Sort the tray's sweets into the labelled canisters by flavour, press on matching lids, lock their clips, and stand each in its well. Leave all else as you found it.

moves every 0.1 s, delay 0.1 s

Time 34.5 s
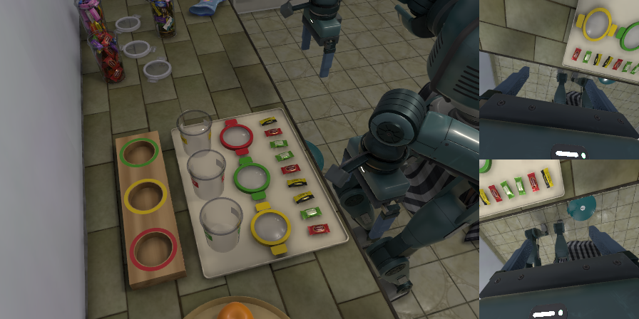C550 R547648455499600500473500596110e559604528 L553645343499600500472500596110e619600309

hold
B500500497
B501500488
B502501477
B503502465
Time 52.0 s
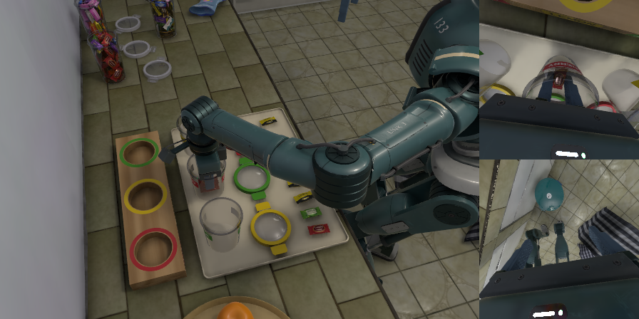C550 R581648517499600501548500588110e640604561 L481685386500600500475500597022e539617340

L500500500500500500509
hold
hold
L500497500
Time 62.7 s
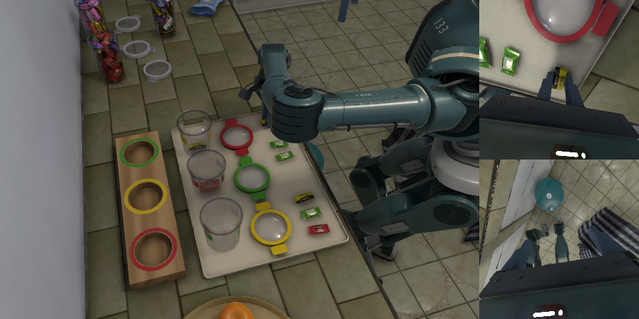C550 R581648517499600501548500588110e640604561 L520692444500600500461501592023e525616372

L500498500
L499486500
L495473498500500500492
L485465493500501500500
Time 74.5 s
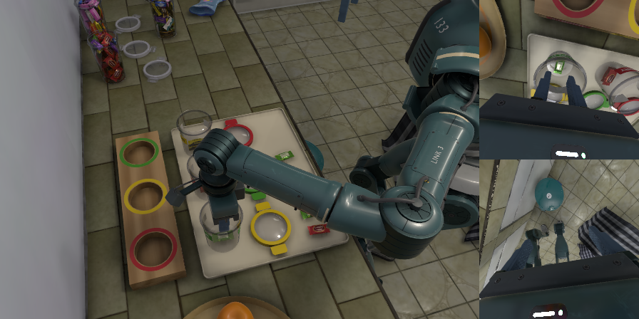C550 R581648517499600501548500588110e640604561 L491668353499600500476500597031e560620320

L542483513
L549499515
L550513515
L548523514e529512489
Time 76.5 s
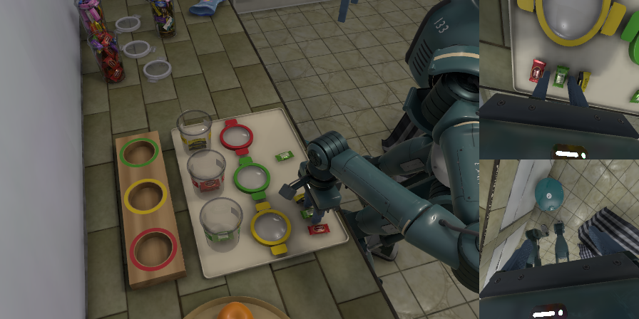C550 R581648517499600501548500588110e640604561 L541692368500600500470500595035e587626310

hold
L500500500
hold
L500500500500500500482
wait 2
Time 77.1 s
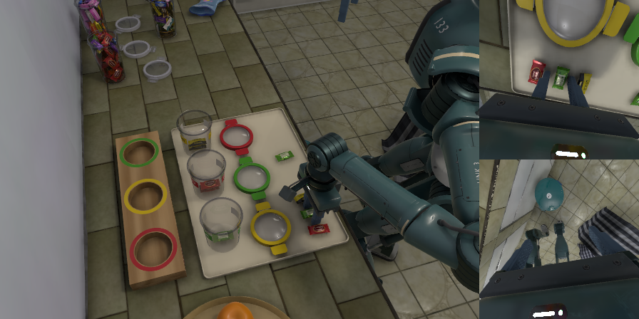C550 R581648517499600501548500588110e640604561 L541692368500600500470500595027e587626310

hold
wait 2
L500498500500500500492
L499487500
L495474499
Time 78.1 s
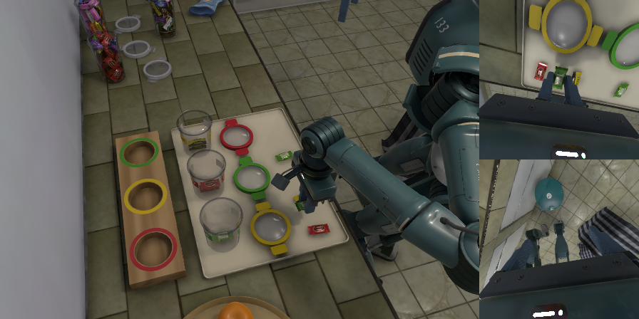C550 R581648517499600501548500588110e640604561 L533676365500600500471500596022e583627311

L457474488500502500500
L455476487
L453481486499501500500
L452486485499502500500
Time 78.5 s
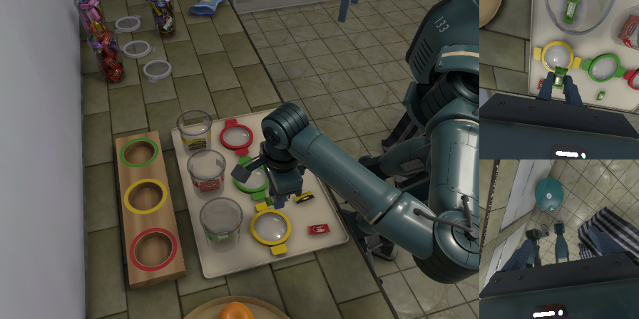C550 R581648517499600501548500588110e640604561 L514664360500600501473500596022e570623315

L454492486
L458496487
L467499490500501501500
L477500493
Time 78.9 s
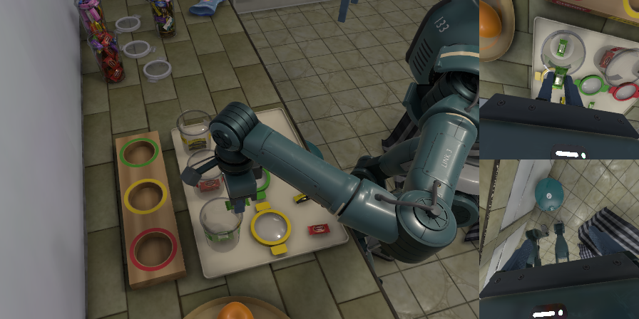C550 R581648517499600501548500588110e640604561 L495661354501600500475500597022e559619321

L489500496499500501500
L497500498
hold
hold
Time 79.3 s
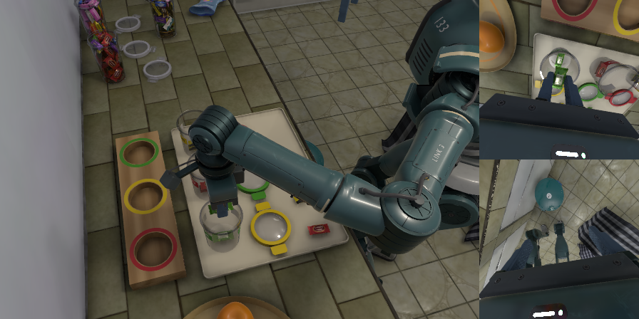C550 R581648517499600501548500588110e640604561 L490661353500600500475500597022e557619322

L500510500
L500521500
L500531500
L500537500
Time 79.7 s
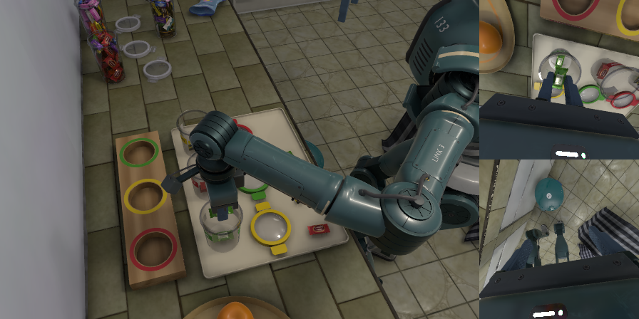C550 R581648517499600501548500588110e640604561 L490667353500600500475500597022e558620321

L501536500
L501531500
L500523500
L500516500
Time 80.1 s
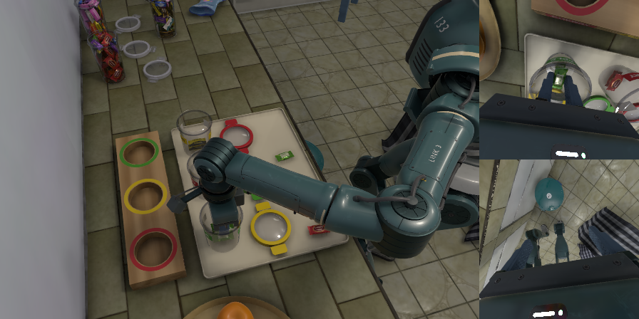C550 R581648517499600501548500588110e640604561 L490682352500600500475501597022e558621321

L500508500
hold
L500500500
hold
L500500500500500500510
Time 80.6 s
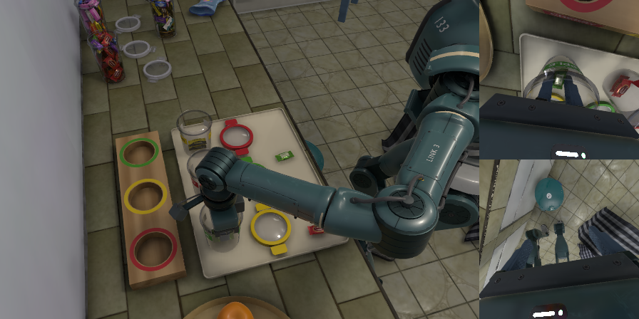C550 R581648517499600501548500588110e640604561 L490685352500600500475500597022e558621321

L500500500500500500509
hold
hold
L500497500
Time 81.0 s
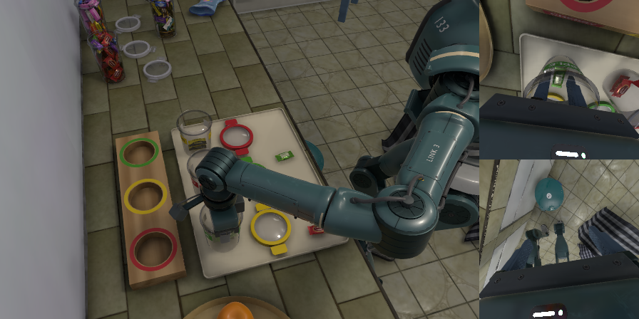C550 R581648517499600501548500588110e640604561 L490685352500600500475500597031e558621321

L500485500
L500471500
L501458500
L504451501
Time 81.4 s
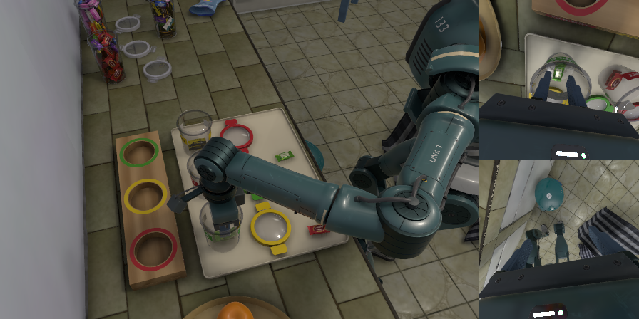C550 R581648517499600501548500588110e640604561 L491673353500600500475500597031e559620321

L520460502500501500500
L538475503500502500500e524506486
Re500501500 L549492504500502500500e532513483
L553506504500502499500
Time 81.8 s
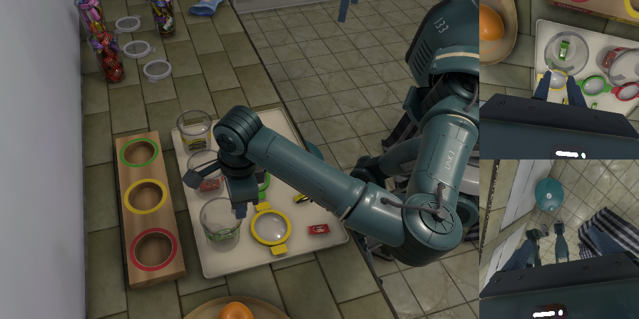C550 R581648517499600501548500588110e640604561 L505661354499600500477500597031e568623316

L552518505500502499500
L550527504500502499500
L547533504500503499500
L544536504e538508493
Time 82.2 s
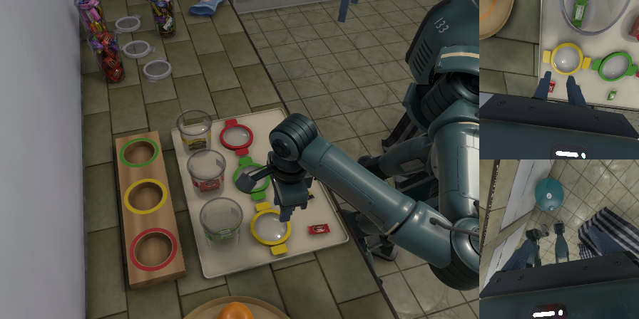C550 R581648517499600501548500588110e640604561 L526672355499600499481501598031e585627310

L541534504501502499500e536509496
L537531504501502499500
L529524503
L520516502500501500500
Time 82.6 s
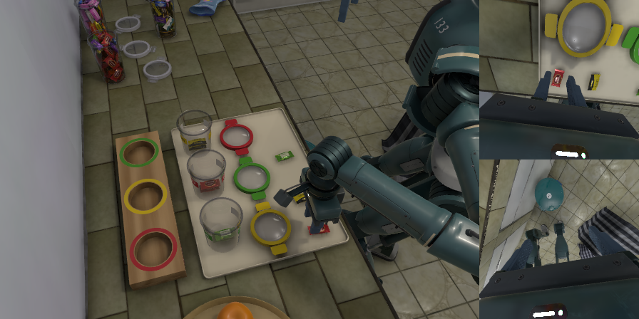C550 R581648517499600501548500588110e640604561 L542685357500600500483500599031e599629309

L510508501
hold
hold
hold
hold
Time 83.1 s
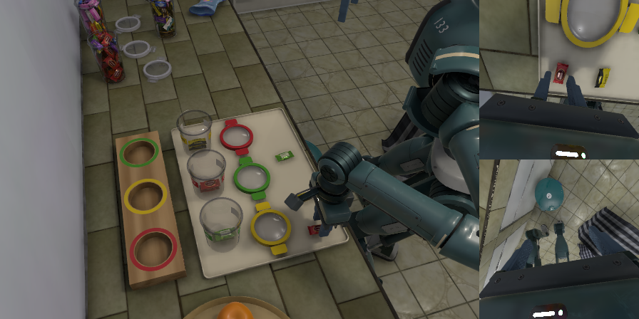C550 R581648517499600501548500588110e640604561 L544687357500600500484500599031e602629309

L500505500500501500504
L500511500
L501512500500501500500e499502501
L501510501500501500500
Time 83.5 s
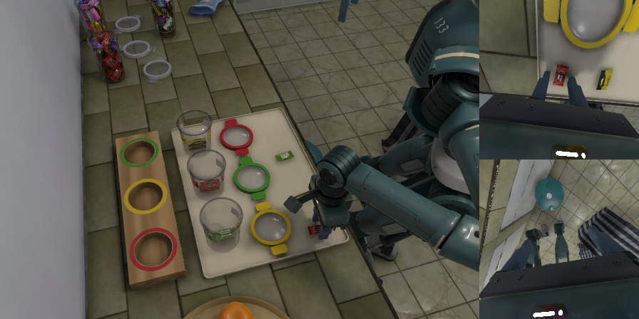C550 R581648517499600501548500588110e640604561 L544691357500600499485501599035e601629309

hold
L500502500
hold
hold
L500500500500501500482
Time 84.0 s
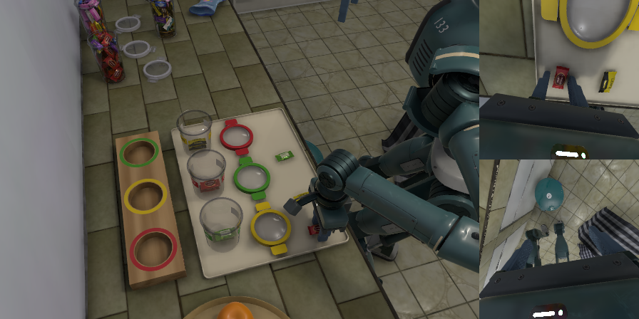C550 R581648517499600501548500588110e640604561 L544692357500600500485500599035e601629309

hold
hold
hold
hold
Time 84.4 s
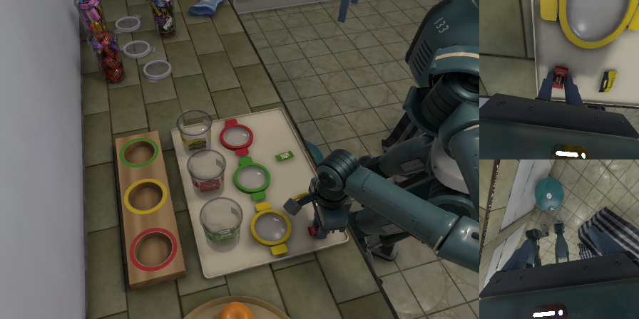C550 R581648517499600501548500588110e640604561 L544692357500600500486500599023e601629309

hold
L500497500500500500492
L498486501
L494473502500499500500
L482467508e476500501
L469466514500498500500e458499503
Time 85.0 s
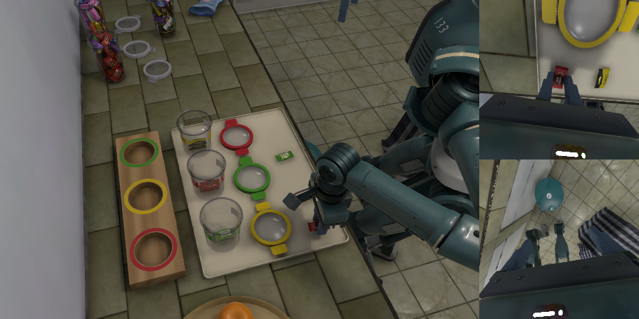C550 R581648517499600501548500588110e640604561 L542684358500600500485500599022e597629309

L461469518e449494506
L457473519500498500500e445489512
L455475520500497500500
L455477521
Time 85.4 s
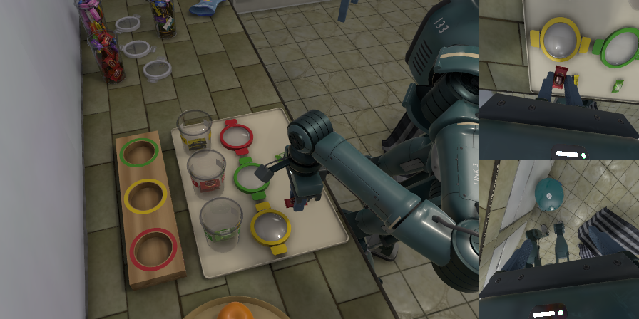C550 R581648517499600501548500588110e640604561 L525671366500600500482501598022e574625313

L454480521500498501500
L453484521500498501500
L451489522500498501500
L451494522500498500500
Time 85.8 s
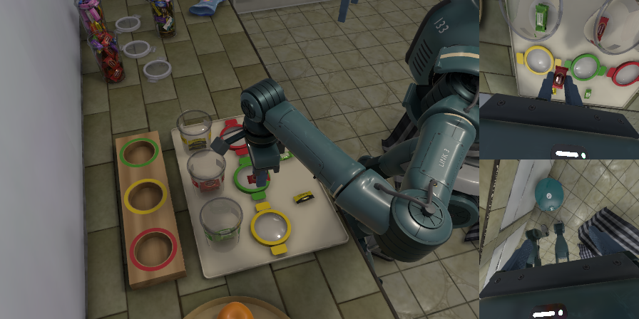C550 R581648517499600501548500588110e640604561 L505662375500600500479500598022e554618324

L453497521500498500500e465488532
L457499519500498501500e471489530
L466500515500498502500e479490525
L477501509e487494517
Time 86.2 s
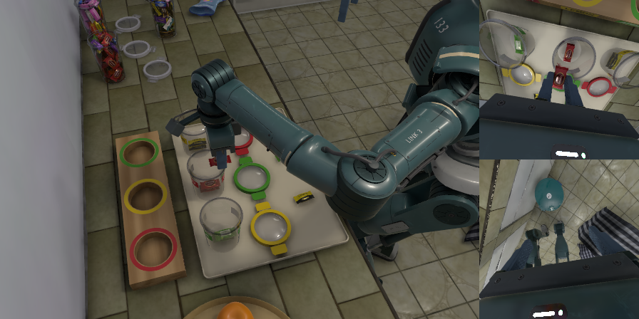C550 R581648517499600501548500588110e640604561 L485661385501600500476500597022e541614337

L488500504e494499508
hold
hold
hold
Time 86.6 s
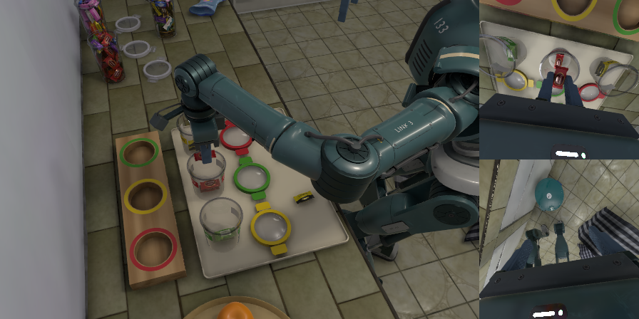C550 R581648517499600501548500588110e640604561 L481661386500600500475500597022e539613340

L500514500
L500530500
L500541499
L500544499
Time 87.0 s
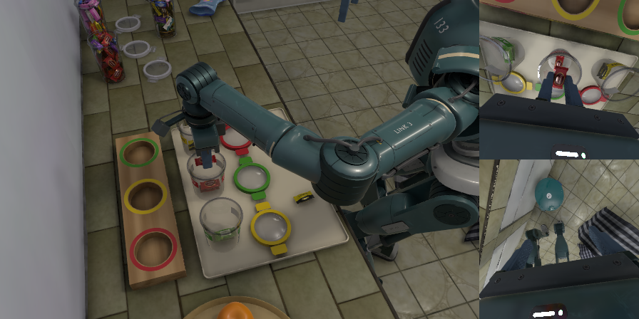C550 R581648517499600501548500588110e640604561 L481670386500600500476500597022e539616339

L501537500
L500525500
L500512500
hold
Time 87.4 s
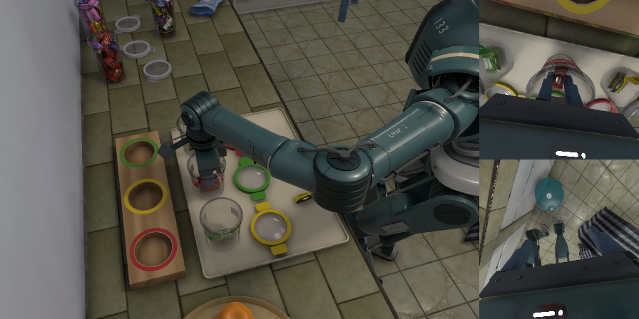C550 R581648517499600501548500588110e640604561 L481684386500600500475500597022e539620339

hold
hold
L500500500500500500510
L500500500500500500509
hold
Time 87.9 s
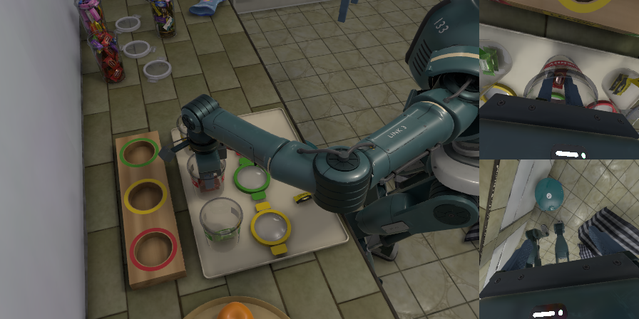C550 R581648517499600501548500588110e640604561 L481684386500600500476500597027e539620339

hold
L500492500
L500478500
L500464501
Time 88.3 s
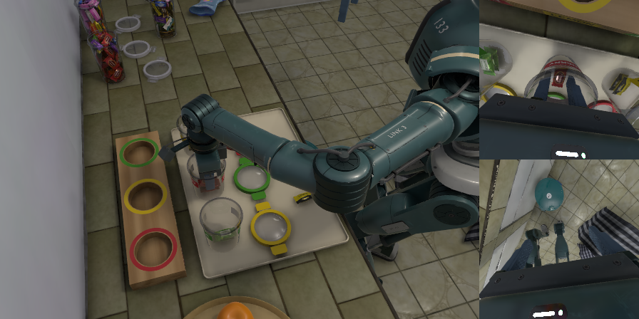C550 R581648517499600501548500588110e640604561 L481681386500600500476500597031e539619339

L502453501
L512455506500499500500
L528469515500498500500e506489494
L541487522500497499500
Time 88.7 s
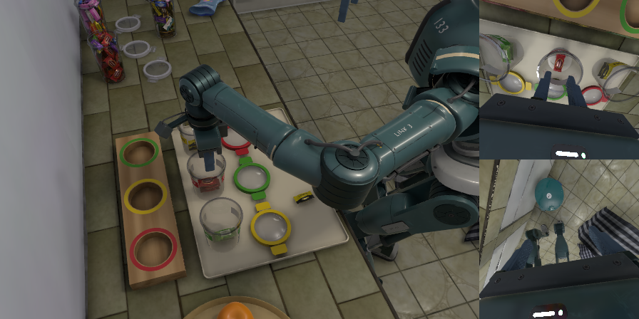C550 R581648517499600501548500588110e640604561 L485663388499600500474500597031e541614337

L546501524500497499500
L547513524500497499500
L545522524500497500500
L542529522500496500500
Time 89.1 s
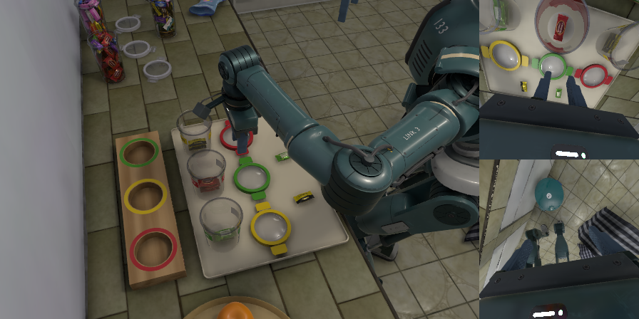C550 R581648517499600501548500588110e640604561 L504665399499600500470500595031e543615334

L540534521500496499500
L537535519500497499500
L534534518500498499500
L529528515501498500500
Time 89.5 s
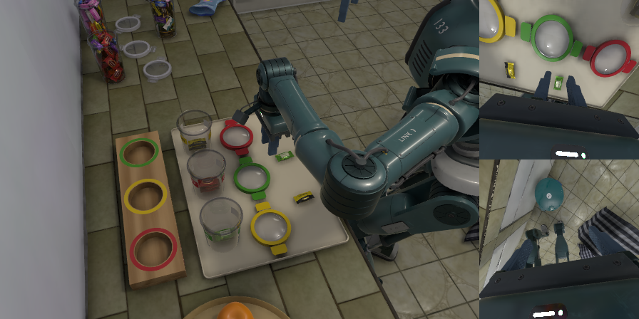C550 R581648517499600501548500588110e640604561 L521679407500600499465501594031e541619336

L522520511501498500500
L513512507
hold
hold
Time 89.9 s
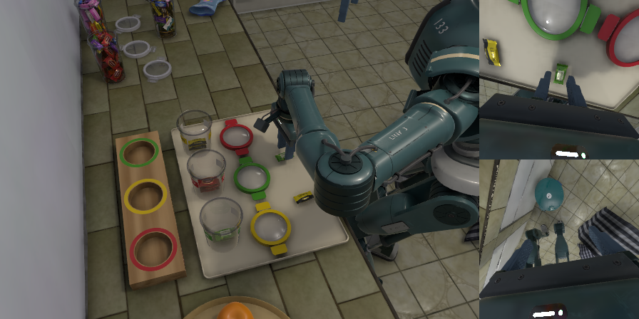C550 R581648517499600501548500588110e640604561 L529687412500600500463500593031e540620338

hold
hold
L500506500500498500504
L500511500500497500500
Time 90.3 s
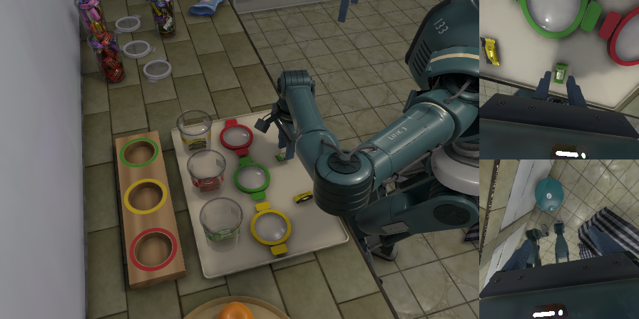C550 R581648517499600501548500588110e640604561 L529688412500600500462500593033e540620338

L500512499500497500500
L499510499500497500500e498500502
L500506500
hold
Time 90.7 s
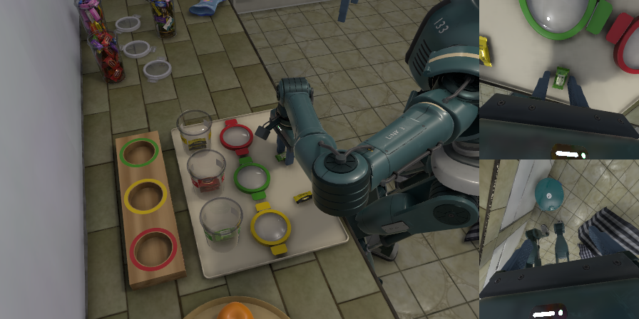C550 R581648517499600501548500588110e640604561 L529692412500600500458500591035e539621339

hold
hold
L500499500500500500482
hold
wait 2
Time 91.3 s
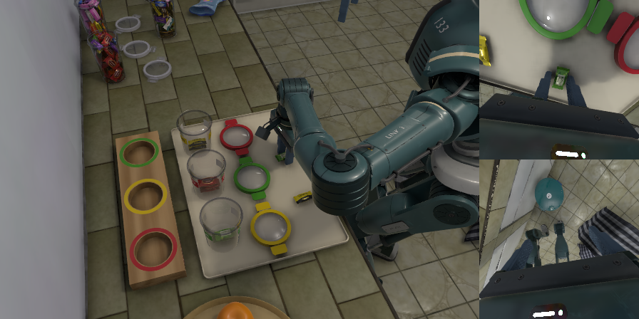C550 R581648517499600501548500588110e640604561 L529692412500600500459500591023e539621339

hold
hold
L500498500500500500492
L499486498
L496473495
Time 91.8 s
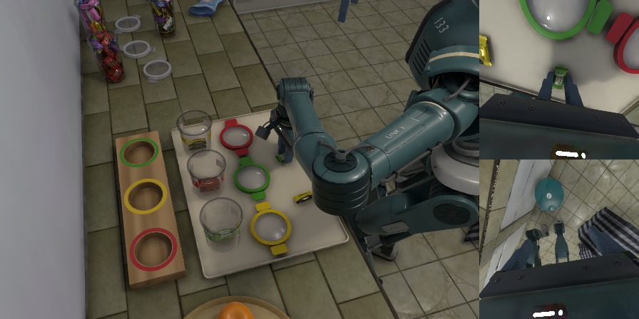C550 R581648517499600501548500588110e640604561 L529689411500600500459500591022e540620338

L489466484500501500500
L481466472500503500500
L476469464500504500500
L474473460499504500500
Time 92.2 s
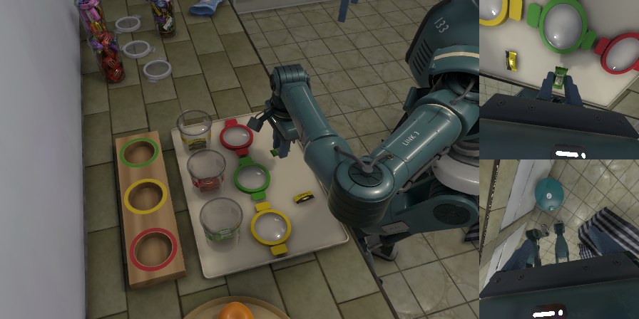C550 R581648517499600501548500588110e640604561 L522675400500600501462499592022e548618330

L473475459499503500500
L472477458499503500500
L472481457500504500500
L471484456500504500500
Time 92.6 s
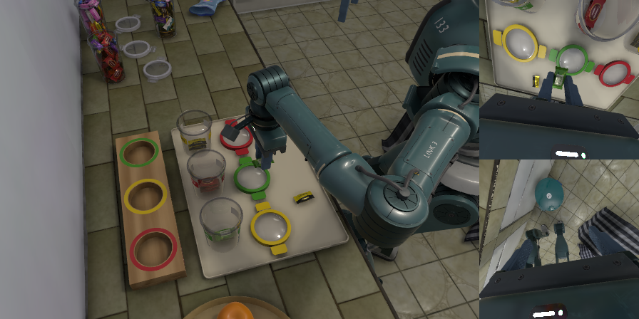C550 R581648517499600501548500588110e640604561 L510665382500600500467500594022e556619323

L470489455499504500500
L470493455499504500500
L471497457499504500500
L473499460499503501500
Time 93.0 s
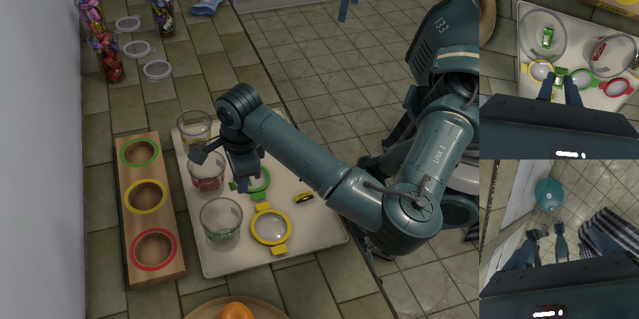C550 R581648517499600501548500588110e640604561 L497661362501600500473500596022e558620321

L479500469499502501500
L486500479499502500500
L493500490
hold
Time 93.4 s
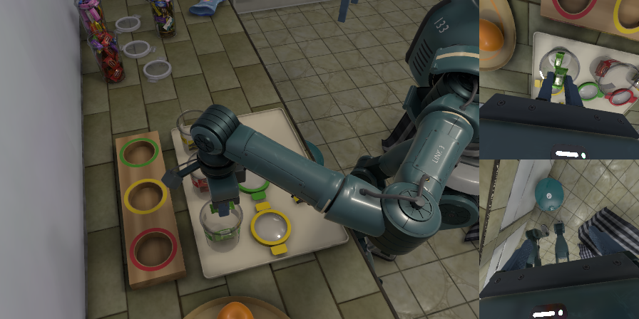C550 R581648517499600501548500588110e640604561 L491661352501600500476500597022e557619322

hold
hold
L500515500
L500530500
L500541500
